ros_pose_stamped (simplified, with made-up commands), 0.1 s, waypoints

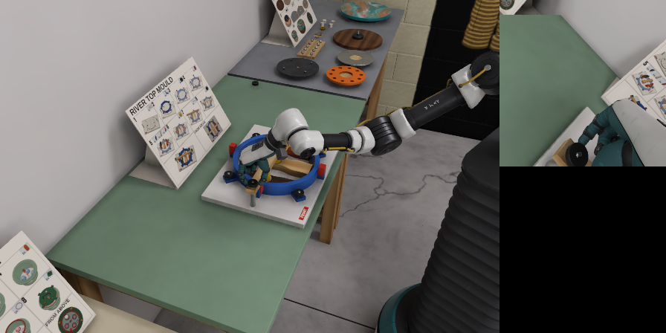R 539 -559 115, 0 0 -100, 65 -76 0, 17, tips 15 24 124, 15 69 126, 6 44 70, -10 42 62, -22 41 56. Base. Camera 1229 200 970, -53 -59 -61, -74 67 -1
pose: {position: {x: 0.5393, y: -0.5586, z: 0.1154}, orientation: {x: -0.939, y: -0.345, z: -0.001, w: 0.001}}
gripper: {position: 0.0175}
thumb: {thumb_x: 0.0151, thumb_y: 0.0243, thumb_z: 0.1240}
index: {index_x: 0.0150, index_y: 0.0691, index_z: 0.1256}
middle: {middle_x: 0.0065, middle_y: 0.0444, middle_z: 0.0697}
ring: {ring_x: -0.0100, ring_y: 0.0418, ring_z: 0.0620}
little: {little_x: -0.0219, little_y: 0.0409, little_z: 0.0558}
base: {forward: 0.0000, left: 0.0000, turn_left: 0.000}

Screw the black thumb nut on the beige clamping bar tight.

pose: {position: {x: 0.5398, y: -0.5590, z: 0.1156}, orientation: {x: -0.937, y: -0.349, z: -0.001, w: 0.001}}
gripper: {position: 0.0165}
thumb: {thumb_x: 0.0033, thumb_y: 0.0259, thumb_z: 0.1240}
index: {index_x: 0.0267, index_y: 0.0669, index_z: 0.1256}
middle: {middle_x: 0.0065, middle_y: 0.0444, middle_z: 0.0689}
ring: {ring_x: -0.0101, ring_y: 0.0418, ring_z: 0.0622}
little: {little_x: -0.0212, little_y: 0.0410, little_z: 0.0549}
base: {forward: 0.0002, left: -0.0001, turn_left: 0.000}
